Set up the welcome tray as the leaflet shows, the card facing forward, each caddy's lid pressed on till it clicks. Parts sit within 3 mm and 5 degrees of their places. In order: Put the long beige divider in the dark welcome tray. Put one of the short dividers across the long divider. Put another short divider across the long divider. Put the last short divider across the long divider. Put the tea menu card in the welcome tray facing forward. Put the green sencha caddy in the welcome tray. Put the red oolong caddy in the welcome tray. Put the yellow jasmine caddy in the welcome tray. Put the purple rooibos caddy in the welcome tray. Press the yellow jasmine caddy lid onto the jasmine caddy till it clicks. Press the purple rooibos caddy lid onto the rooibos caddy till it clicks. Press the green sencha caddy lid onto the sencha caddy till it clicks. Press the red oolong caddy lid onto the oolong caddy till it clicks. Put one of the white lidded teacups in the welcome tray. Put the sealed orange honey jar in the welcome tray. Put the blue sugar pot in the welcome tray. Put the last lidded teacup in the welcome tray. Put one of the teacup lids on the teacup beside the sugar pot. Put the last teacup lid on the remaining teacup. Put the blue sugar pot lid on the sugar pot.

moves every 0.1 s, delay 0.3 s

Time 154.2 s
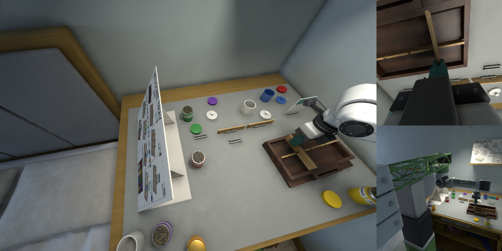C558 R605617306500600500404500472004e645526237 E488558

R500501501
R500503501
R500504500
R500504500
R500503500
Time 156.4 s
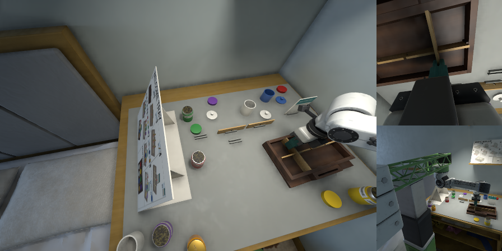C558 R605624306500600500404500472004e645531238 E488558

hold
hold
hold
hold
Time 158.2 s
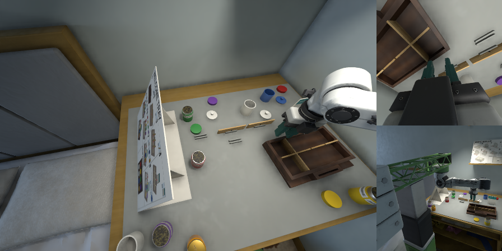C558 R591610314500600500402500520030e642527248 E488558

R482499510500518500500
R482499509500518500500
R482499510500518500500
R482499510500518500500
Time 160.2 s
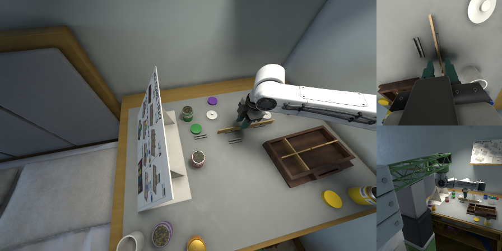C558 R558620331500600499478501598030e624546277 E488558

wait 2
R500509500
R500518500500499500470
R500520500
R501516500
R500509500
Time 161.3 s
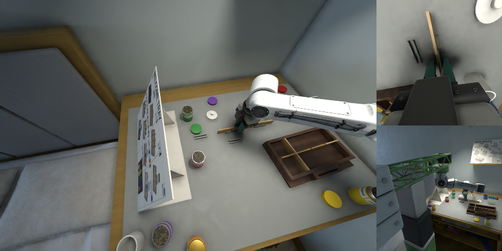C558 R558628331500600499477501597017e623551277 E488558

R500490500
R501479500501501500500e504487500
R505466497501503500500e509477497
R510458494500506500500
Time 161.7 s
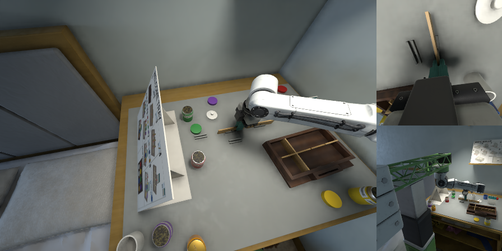C558 R558628331500600500477500597004e623551277 E488558

R519460490499512500500
R525468486499516500500
R528478484499518500500
R529485483499519500500
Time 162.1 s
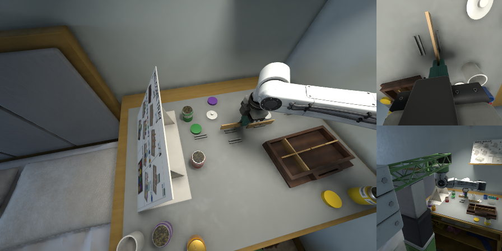C558 R561615330500600501482499598004e626543275 E488558

R529490484500519500500
R529494484500518500500
R529497484500518500500
R529498484500519500500e512497470
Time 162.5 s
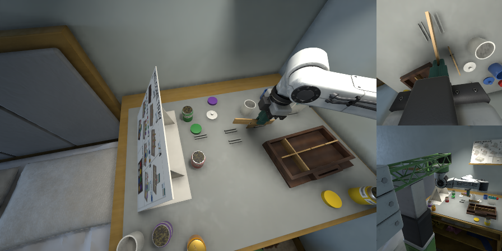C558 R572605323500600500508500600004e634537264 E488558

R529498484500519500500
R529498484499518500500
R529499484499518500500
R529499484500518500500
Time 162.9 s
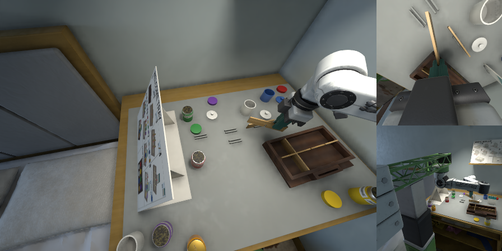C558 R585603317500600500535500594004e641537251 E488558

R529499483500519499500
R529499483500519499500
R529499484500518500500
R529498484500518500500
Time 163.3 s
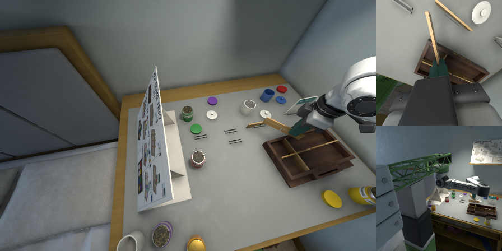C558 R598602310500600500559500580004e644537238 E488558

R528498484500518500500e502495472
R529499484500518500500
R529503484499519500500
R528507485499518500500
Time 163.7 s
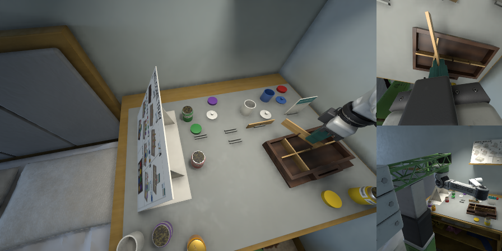C558 R611602303500600500579500561004e646537225 E488558

R521515488500514500500
R515521492500509499500
R507522496500504499500
R502518498
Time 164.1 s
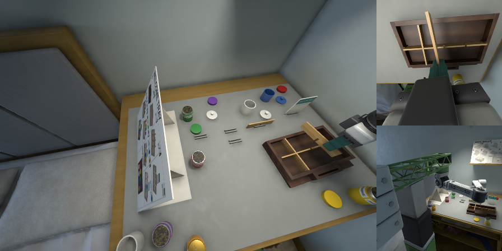C558 R623603296500600499593500537004e646537214 E488558

R500511499
hold
hold
hold
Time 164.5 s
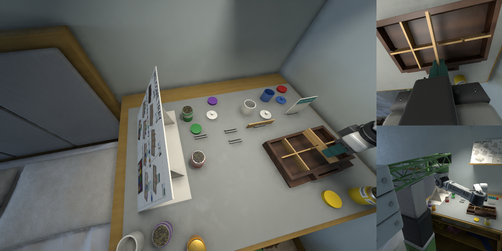C558 R627612294500600500596500529004e645543211 E488558

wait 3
R500504501
R500508501
R500508500500501500500
R500504500
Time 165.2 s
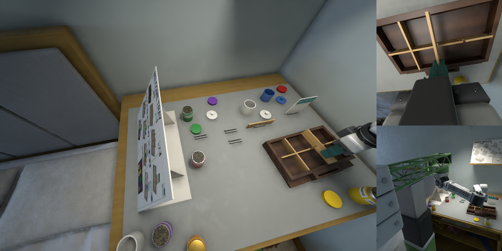C558 R627613294500600500596500529004e645543211 E488558

R500503500
R500504500
R500503500
hold
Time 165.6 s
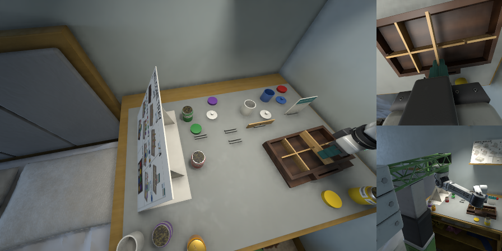C558 R627616294500600500596500528004e645545211 E488558

hold
R500501500
R500503499
R500505499
R500504500
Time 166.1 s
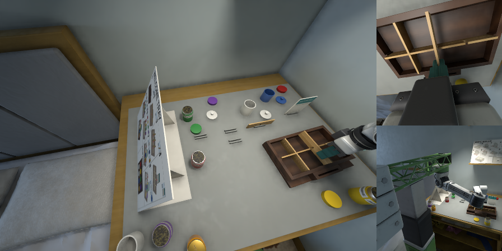C558 R627617294500600500596500528004e644546211 E488558

R500502500
hold
hold
hold
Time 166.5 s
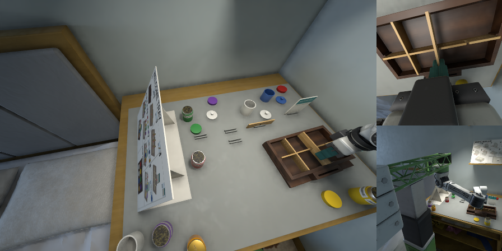C558 R627619294500600499596500528004e644547211 E488558

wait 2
R500500501499500500500
R500498501498500500500
R500498500
R500499499
R499501499
R499501499
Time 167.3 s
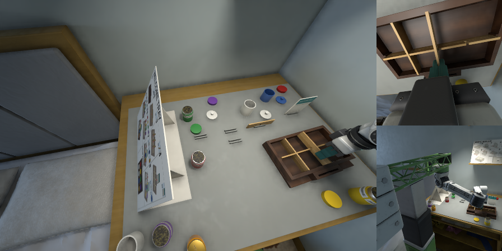C558 R627618294500600498596500528004e644546213 E488558

R500501499
R500501499
R500501500
R500501501
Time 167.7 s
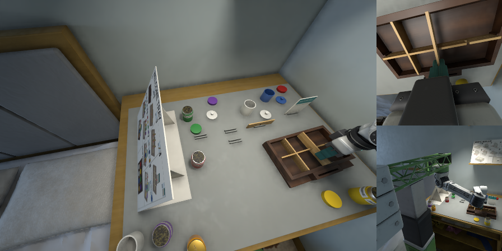C558 R627619294500600497596500528004e644546212 E488558

hold
hold
hold
hold
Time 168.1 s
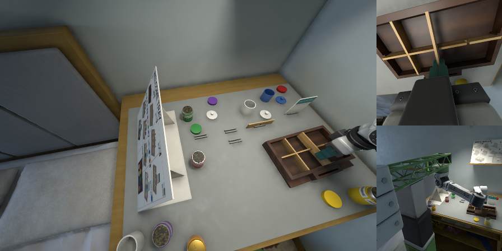C558 R627619294501600497596500528004e644546213 E488558

hold
hold
R500500500
R500499500
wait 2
R500500501
R500501501
R500501501
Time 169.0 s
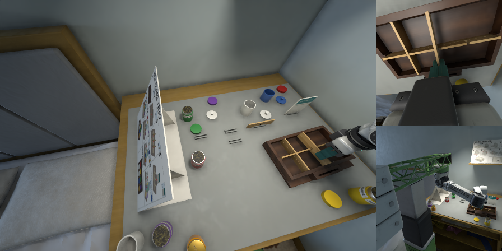C558 R627619294500600498596500528004e644546212 E488558

hold
R500501500
R500501499
hold
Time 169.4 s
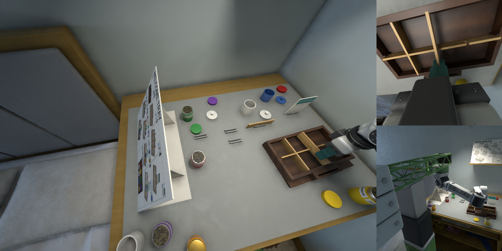C558 R627619294501600497596500528004e644546213 E488558

hold
R500502499
R500504499
R500506499
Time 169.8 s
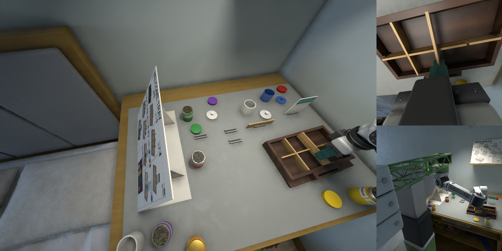C558 R627619294500600498596500528004e644547212 E488558

R501505499
R501503499
hold
hold
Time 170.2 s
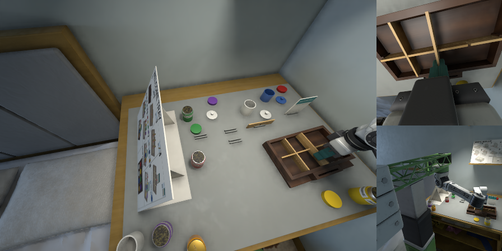C558 R627621294500600498596500528004e644548212 E488558

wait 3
R500501499
R500499499e502493503
Re502493502
hold
R501500499
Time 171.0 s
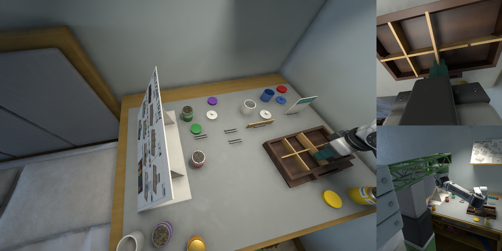C558 R627621294500600499596500528004e644548212 E488558

R501501499
R501501498
hold
R501502499
R500503499
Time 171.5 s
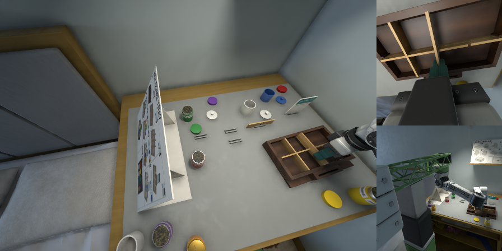C558 R627620294500600498596500528004e644546213 E488558

hold
R500503499
hold
hold
hold
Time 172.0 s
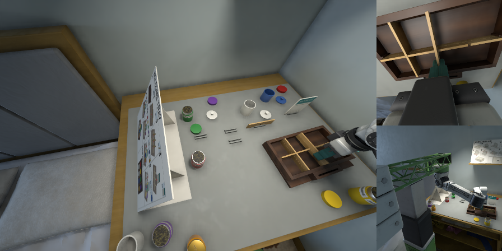C558 R627621294500600499596500528004e644547212 E488558

hold
hold
R500501499
R500499499
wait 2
R501500499
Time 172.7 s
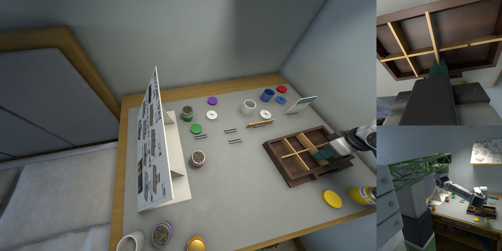C558 R627620294500600499596500528004e644546212 E488558

R501501498
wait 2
R500502499
hold
R500502499
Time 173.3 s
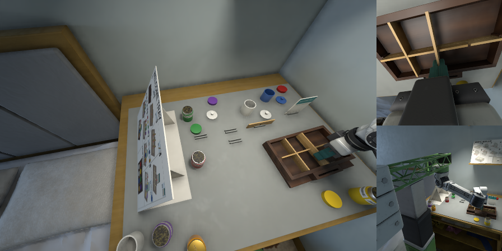C558 R627620294500600498596500528004e644546212 E488558

hold
hold
hold
R500504499
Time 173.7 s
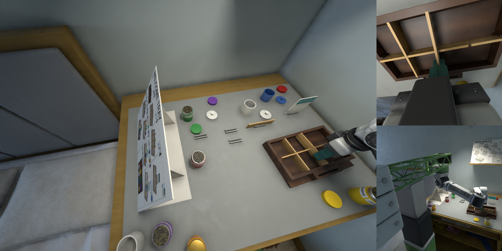C558 R627621294500600498596500528004e644547213 E488558

R500508499
R501509499
R501507499500500500514
R500504499
R500502499
